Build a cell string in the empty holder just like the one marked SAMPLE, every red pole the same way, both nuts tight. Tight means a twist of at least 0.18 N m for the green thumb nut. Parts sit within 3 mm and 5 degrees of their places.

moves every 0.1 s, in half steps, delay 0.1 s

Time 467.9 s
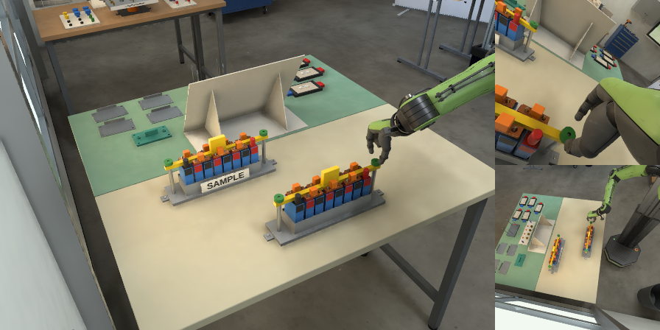C537 R581676499499600503465497594020t515522625i515571626m506544574r490540566e657603496

R500502498500462498500
R500502498498462500500
R498504498498462500500
R500504498498462498500
R500506498498464498500
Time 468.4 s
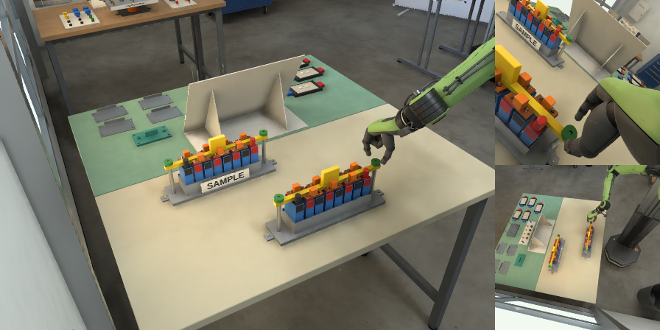C537 R581677498499600501434498575020t515522625i515571626m506544574r490540566e658592503

R500514498498474498500
R500520498498484500500
R498514498498492500500
hold
hold
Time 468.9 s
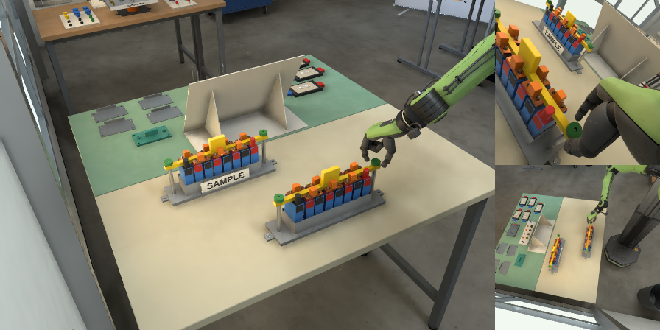C537 R581680498500600500420500560020t515522625i515571626m506544574r490540566e659590504

R500500500500500500500
Rt500506500i500495500
R502500500t500507500i500494500
R504500498t500506500i500494500
Rt500501500i500494500
Ri500494500
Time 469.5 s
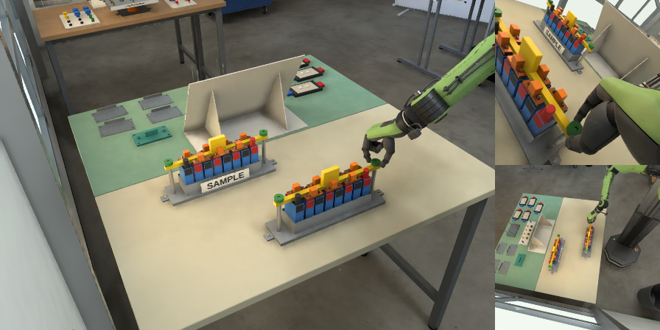C537 R581680498500600500420500559012t515528625i515566626m506544574r490540566e659590504

Rt500509497i501491497m500500499
R500500500t502524492i504477491m500500497r500500497
Rt504536485i507466483
R500498498500502500500t503535484m500500497r500500497
R500498498500516500500t504536484i507466483m500500497r500500497
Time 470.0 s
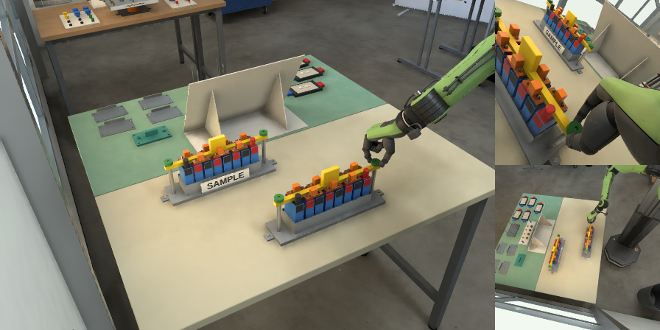C537 R581680498500600500420500560008t516530624i515563625m507544572r490540563e659590504

R500500498500530500500t503537483i507464481m500500497
R498500498500536500500t504534485i507467483m500500497r500500497
R498498500500534500500t504526490i505474489m500500497r500501497
R500498500500522500500t505518494i503482493m500500497
Rt507519494m500500497r500501497
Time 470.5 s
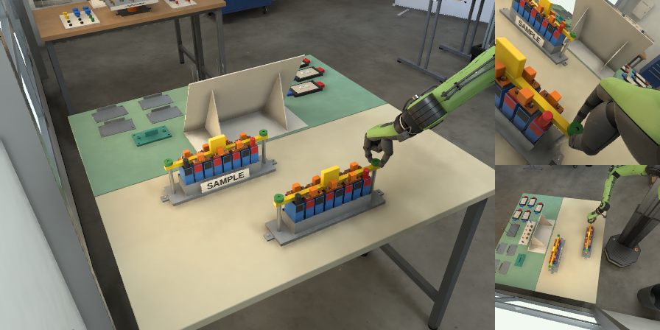C537 R581680498499600500438500578008t511530624i515562625m507544567r490541559e660597499

Rt508523492i504478492m500500497
Rt509527489i504475489m500500497r500501498
R500498500500502500500t509533486i504470486m500501498r500502499
R500498500500514500500t510536483i507467483
R500498500500526500500t510538482i507466482
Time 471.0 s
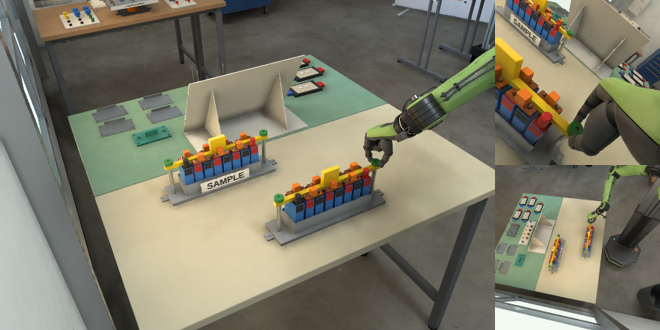C537 R581680498500600500440500580009t512530624i516562625m507545563r490543556e660598499

R500498500500532500500
R502498500500532500500t512538482
R502498500500522500500
Rt516538482i506467483
hold
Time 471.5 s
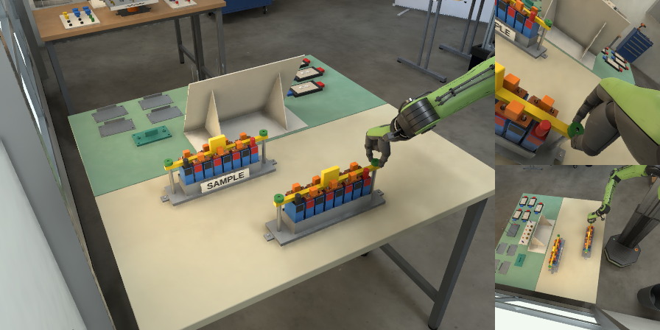C537 R580680498499600500460500592008t508530624i517561625m507545562r490543556e658604494

hold
R504498500502516498500
R504496500502528498500t518538481
R502496498500522500500
R504498498500510500500
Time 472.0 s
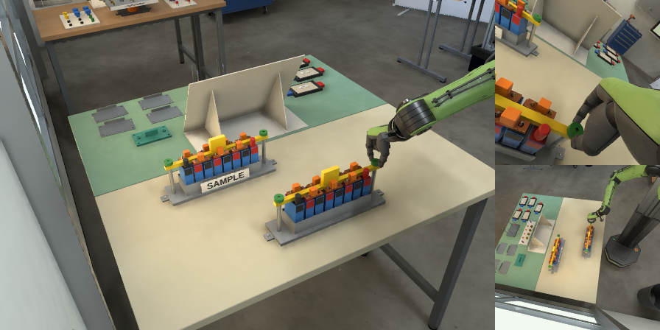C537 R580680498500600500471500596008t508530624i516561625m507545562r490543556e657607492

Rt520539481i506468484
hold
R502498500500500500500t521539480
hold
hold
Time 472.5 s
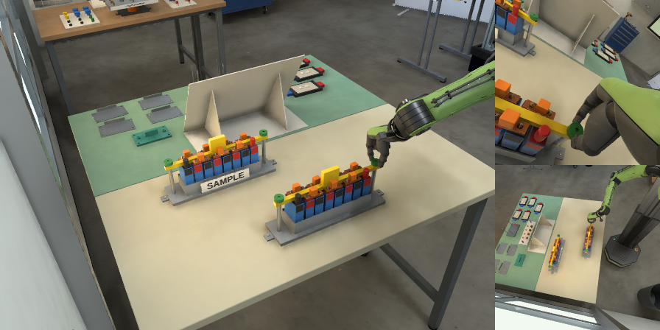C537 R581680498499600500471499596008t508530624i517561625m507545562r490543556e657607492

Rt522540479i506469484
R500500500500500500500
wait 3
Rt520539481i506470485
Rt511520494i502485495
Rt500499500i500501500
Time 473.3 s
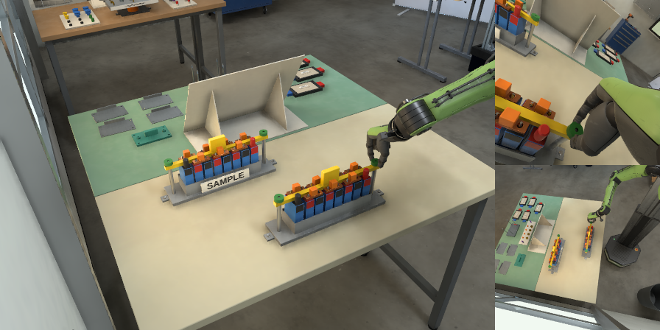C537 R581680498499600500470499595009t508530624i516561625m507545562r490543556e657607492

Rt500498500i500502500
Rt501498500i500503500
Rt502497500i500503500
Rt503492500i499508500m500499503r500499503
Rt505494500m500498507r500499505
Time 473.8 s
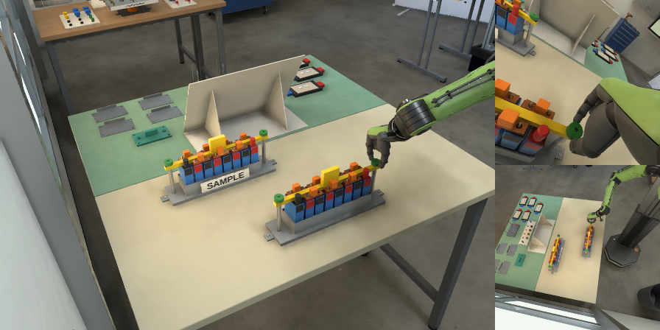C537 R581680498499600500471499596015t509525624i516566625m507545563r490543556e657607492

Rt505498500i499504500m500498507r500499505
Rm500500506r500499505
Rm500501505r500499505
Rr500499504
Rt501501500
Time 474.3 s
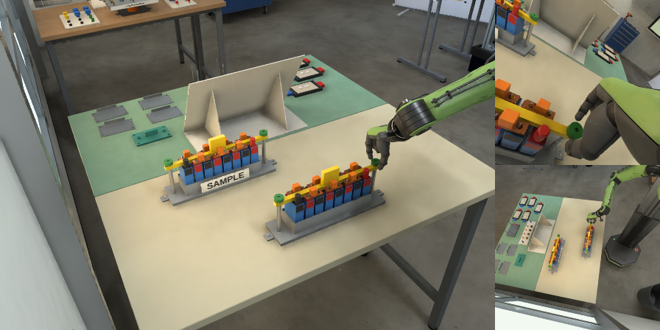C537 R581680498499600500471499596021t514521624i515571625m507544573r490541564e657607492

Rr500499501
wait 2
R502498498500496500500
R502498498500488500500
R502498498500478500500
R502498498500468500500
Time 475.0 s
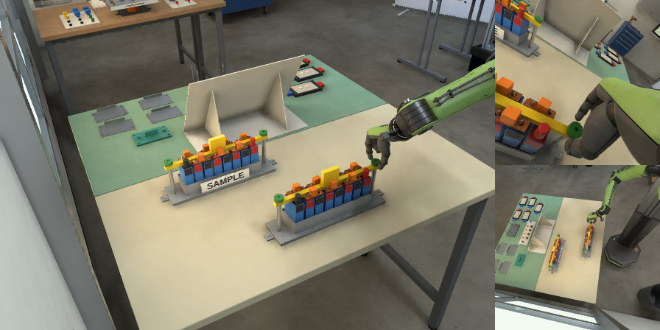C537 R581680498499600500466500594021t515522624i515571625m507544574r490540566e657606492

R500500498500464500500
R500500500500464500500
R502500500500464500500
R500500498500464500500
R500500498500464500500
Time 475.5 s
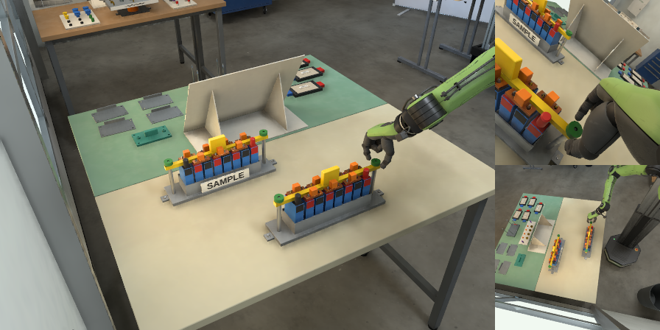C537 R581680498500600500437500577021t515522624i515571625m507544574r490540566e660598499

R502500498500466500500
R502500500500466498500
R502500500500464498500
R500500498498468500500
R500498498498474500500
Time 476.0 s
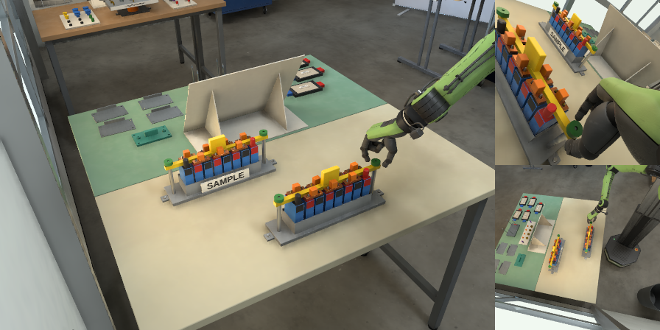C537 R581680498501600500415501553021t515522624i515571625m507544574r490540566e659589505

R500498500500484500500
R500500500500492500500
R500500500500498500500
hold
Ri500501500
R500502500t500504500i500496500
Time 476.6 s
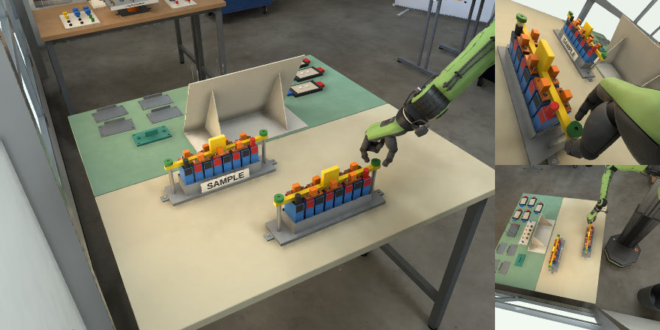C537 R581680498501600500410501544021t515522624i515571625m507544574r490540566e657585507

Ri500496500
R500502502
Rt500503500i500496500
hold
Rt500503500i500496500
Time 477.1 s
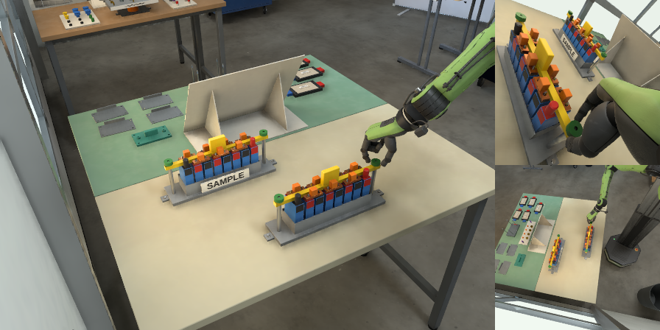C537 R581680498501600500410501544014t515527624i515566625m507544574r490540566e657585507

Rt501500500i500499500
Rt501515496i502485495m499500499r500500498
Rt503529489i505472488m500500497r500500497
Rt504536484i506465483r500500497
R500498498500510500500m500500497r500500497
R500498496500524500500t505535484i507466483m500500497r500500497
R497498494500534502500m500500497r500500497
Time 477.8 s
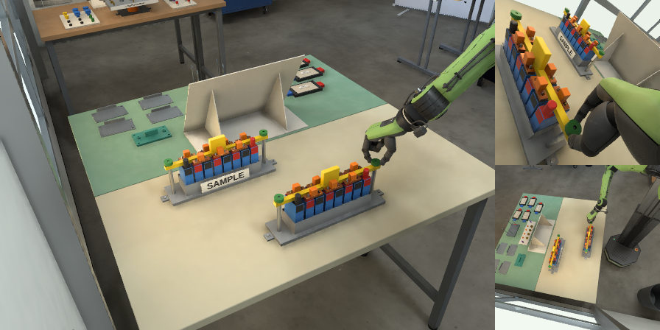C537 R581680498501600500413501549008t513531623i516563624m507544570r490540562e658586506

R497498492500538502500m500500497r500501497
R497498494500528500500
R497498494500512500500t512534485m500500497r500501498
hold
Rt514534485i506468484m500500497r500501498
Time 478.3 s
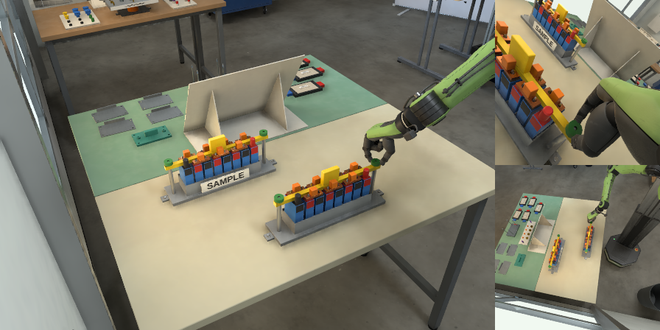C537 R581681498500600500426500567007t508531623i516562624m507544565r490541558e659593502

hold
R497498494500510500500
R497498492500526500500t515534484m500501499r500501499
R497496492500526500500
hold
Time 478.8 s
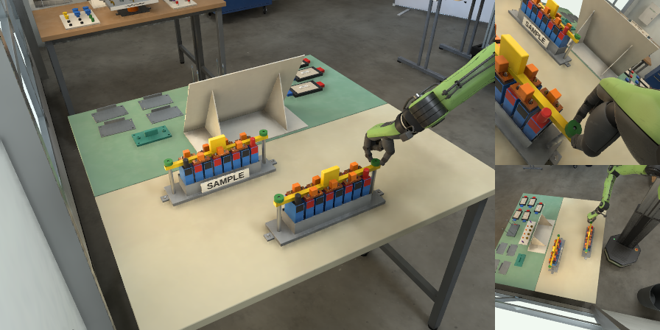C537 R581680498500600500434500575006t508532623i517562624m507545563r490543556e660595500

hold
R497496490498504502500t517534484
R497496490498516502500
R495496488500528500500
R495496486500522500500t518534484i505468484
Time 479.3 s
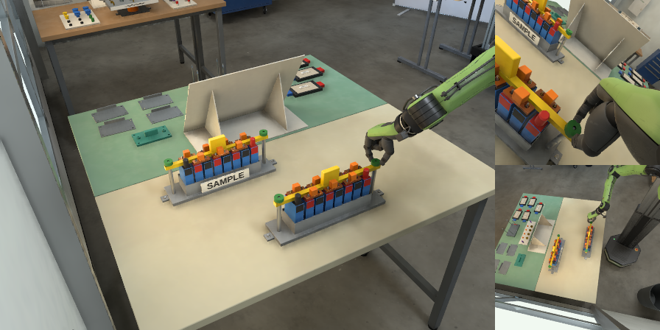C537 R581680498500600500441500581006t508532622i517562624m507545562r490543555e660597499

Rt520534484
hold
Rt522533483
R495496488500504500500
R495496488500516500500
R493496487498528502500
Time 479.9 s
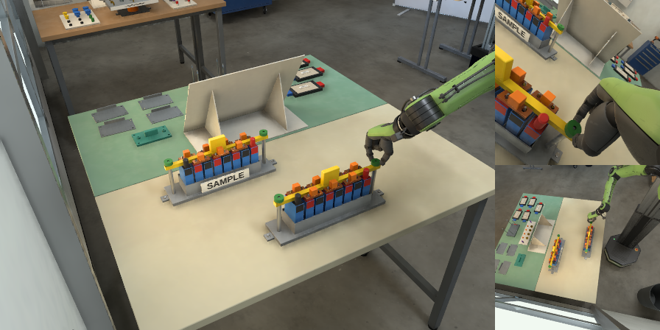C537 R582680498501600501448500586005t507533622i517562625m507545562r490543555e659601497

R493496487498522502500
Rt512531486i505467483
R482492484498502502500
R476494484t508527487i507466482
R478494482
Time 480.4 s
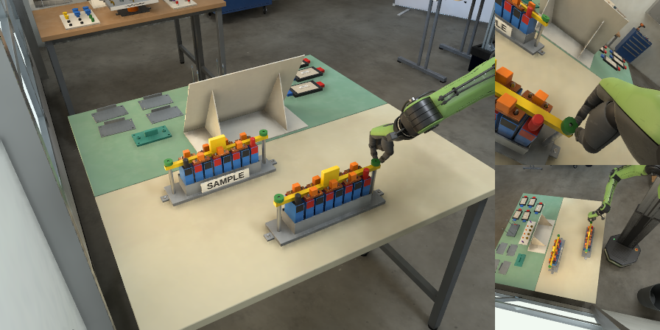C537 R583681499501600501460500592000t508544619i516559624m507545562r490543555e659604494

R495498492500500500500t512521490 B500500500
Rt508509495
Rt508512494i507468482
hold
Rt508513493
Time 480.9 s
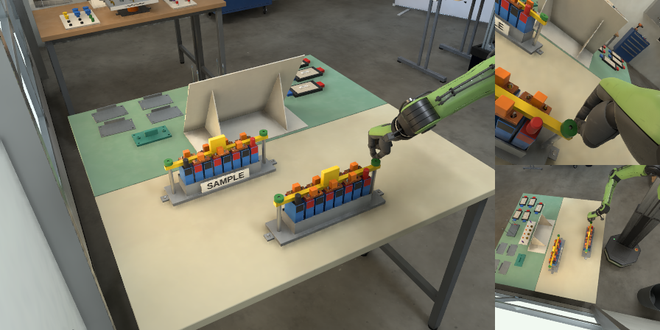C537 R583681500502600502461499592000t510555615i516555623m507546562r490543555e658604494

Rt508511494i506470483r500500501
Rt506499501i503483492m500498503r500499503
Rt504479507i500504500m500496506r500499506
Rt502468508i498516501m499499507r500498509
Rt503466508i498517502m499500506r500498507
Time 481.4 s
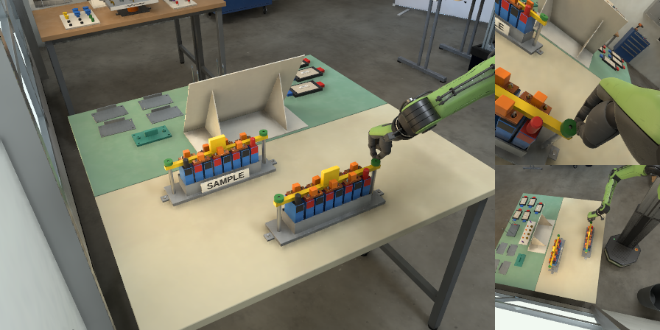C537 R583681500502600501461500592000t510551617i516558624m507543567r490542560e659604494

Rt505462508i499513501m500500503r500499504
Rt506457508i500504501m500500502
Rt508452507i500499500m500500502
Rt509447507m500500502
Rt510445506m500500502
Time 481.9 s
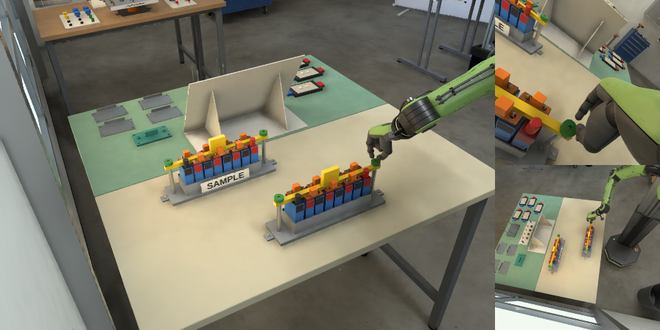C537 R583681500502600501460499592000t510547616i515572626m506543572r490540566e659604494

Rt511445506m500501502
Rt514445506
Rt513445505
Rt511446505
R496500474498496502500t509446504
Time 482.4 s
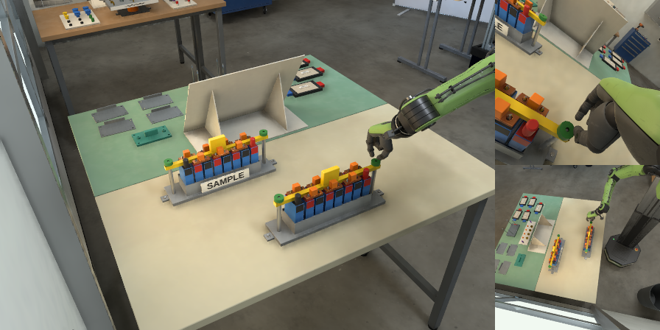C537 R583680501502600501460500592000t512544619i515572626m506544574r490540566e659604494

R487498467498488504500t508446504
R480498462498480504500t506447503
R484498461498474504500t507448503
R490498461498470504500t509449502
R494500458500470504500
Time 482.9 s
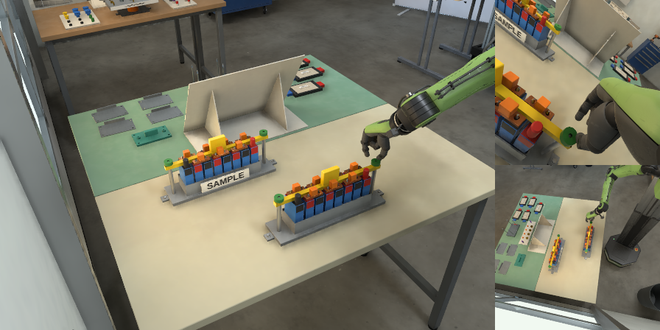C537 R580680501501600500446501584006t502537621i515572626m506544574r490540566e659601497

R496502458500470504500t513454501
R500502458500470504500t515457501
R503502468500474504500t516487500
R507508485500478504500t504521501
R506510503500484502500t500527501
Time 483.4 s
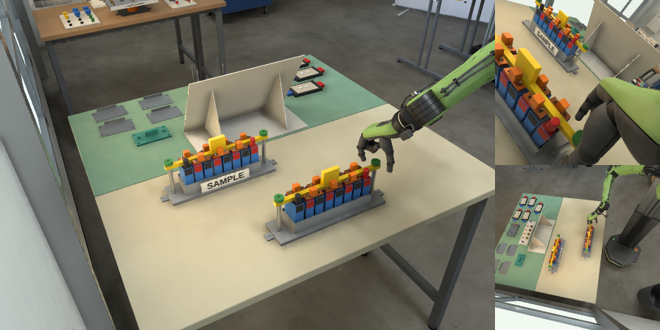C537 R577678494499600500425499566046t516497624i515572626m506544574r490540566e659596500

R504512520498492500500t498520500
hold
hold
hold
R499494486
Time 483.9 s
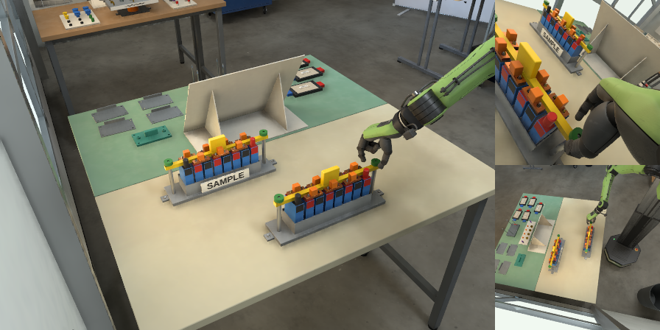C537 R578680497498600499421499562022t515521625i515572626m506544574r490540566e659593502

Rt500502500i500498500
R506502503t500506500i500495500
R515506511498498498500i500495500
R515506507t500506500i500494500
R510502499500500498500t500506500i500494500
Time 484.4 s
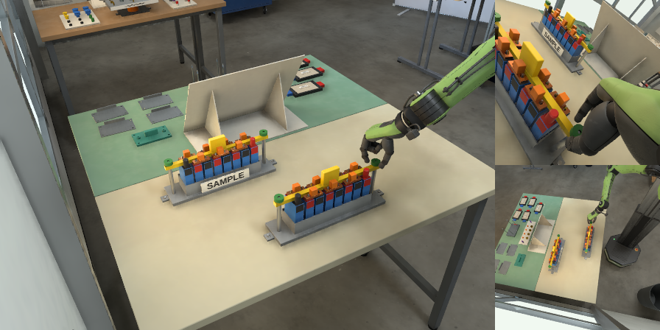C537 R580680497499600498421500561014t515527625i515567626m506544574r490540566e659592503

Rt500505500i500494500
Rt500506499i500498499
Rt500506500
Rt500503499i501492498
R500500500500512500500t502518493i504477493m500500498r500500498
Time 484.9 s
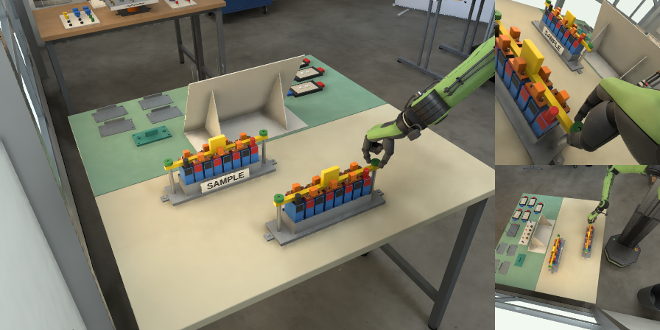C537 R581680496499600499421500561008t515532625i515567626m506544574r490540566e660591503

R500500500500526500500t503531485i506464485m500500497r500500497
R500498500500536500500t505538481i507460480m500500497r500500497
R500498500502538500500t506537481m500500497r500500497
R502500502502528500500t509538481m500500497r500500497
R513502507502514498500t503529484i505471484m500500497r500500497
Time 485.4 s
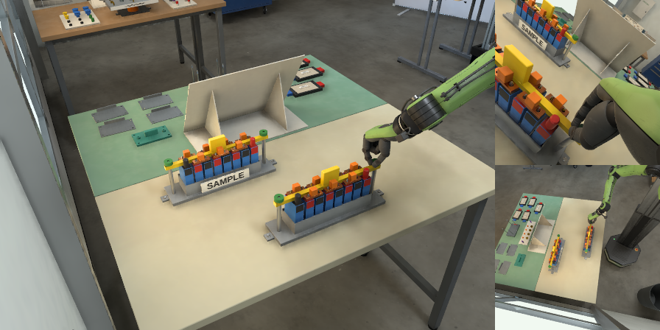C537 R579680495498600499438500579000t518543621i518552623m506544570r490540562e660598498

Ri505473484m500500497r500501497
Rt497492503i498507503m500499500r500500499
Rt497497503i499503503m500499507r500499507
R513498511t498499502i499502502
R513494511t499498501i499499502r500500505
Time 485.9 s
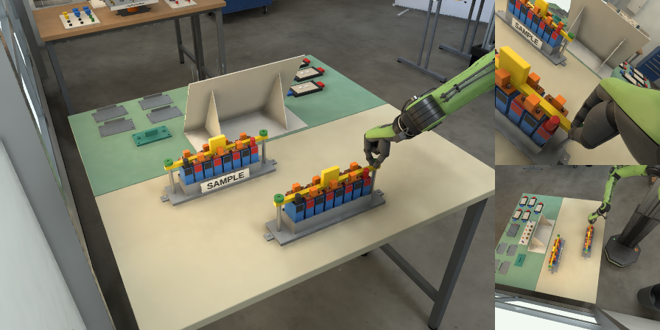C537 R579679495498600498441500581000t516539624i518552625m506543572r490540563e660600497

R511482511504502500500t500508498i500495498m500501500
R513470511t502523491i503481491m500500497r500501498
R513474509504500500500t504535481i505470481r500500497
R504486500t505536479i507467479m500500497r500500497
Rm500500497r500500497
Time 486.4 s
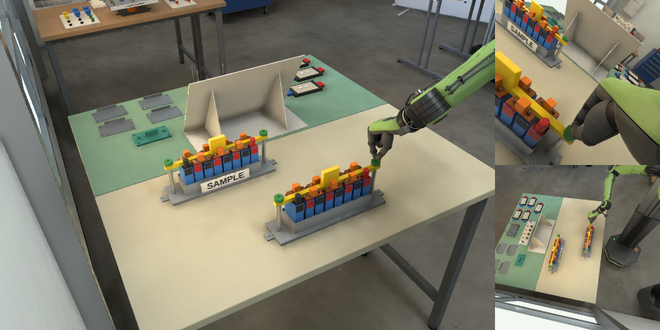C537 R581675496497600501441498581000t514543623i517551625m506543572r490540563e659594501

Rm500500497r500500497
Rt508533481m500500497r500500497
Rm500500497r500501497
Rm500500497r500501497
Rt508529484i506471481r500500499
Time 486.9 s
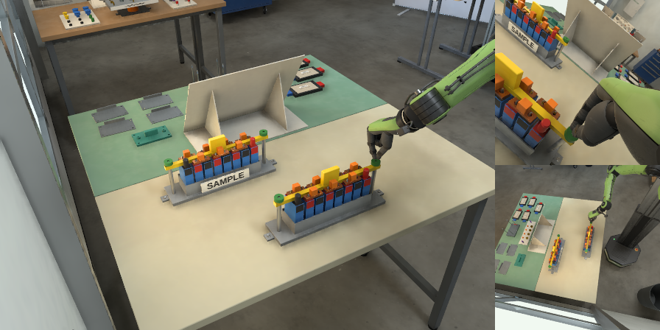C537 R580675496498600501441498581000t511545622i517550624m506543567r490541559e659594501

Rt506511495i502488493m500500503r500499503
Rt504487501i498511500m500500506r500499506
Rt503477502i498521501m500500508r500499506
Rt501481502r500500505
hold
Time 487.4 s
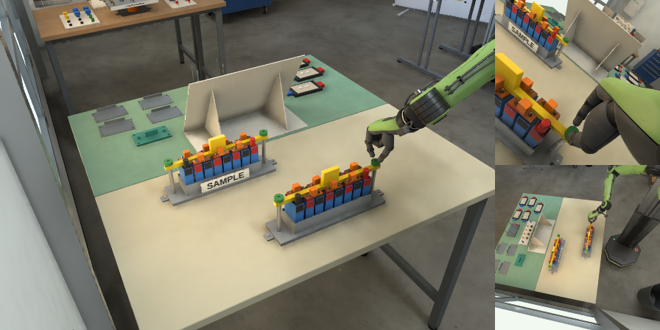C537 R580675496498600501441498581011t515528624i516565625m506543573r490540564e659594501

hold
Rt501499500
hold
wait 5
R500500500500496500500
R500502502500486500500
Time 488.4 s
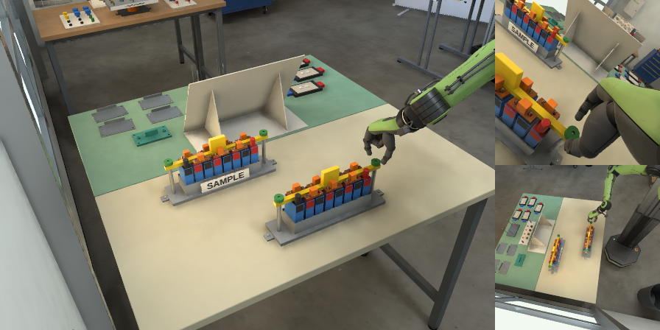C537 R580675496497600501441498580020t515522625i515571625m506543574r490540566e659594501

R502502502500478498500
R500504502500472498500
R500504504500468498500
R500504504500466496500
R500506504500466496500
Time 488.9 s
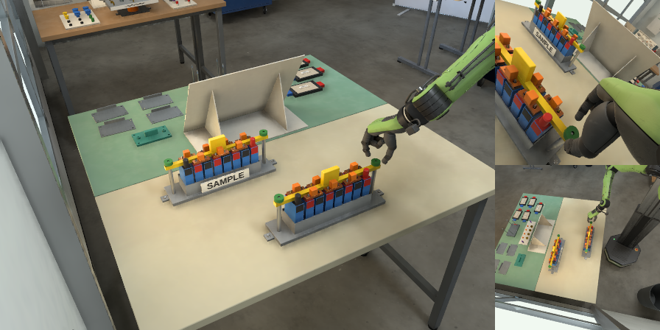C537 R581675497499600500423499564020t515522625i515572625m506543574r490540566e657588506

R502508504500468496500
R502512502500472498500
R500520502500480500500
R500522500498490502500
hold
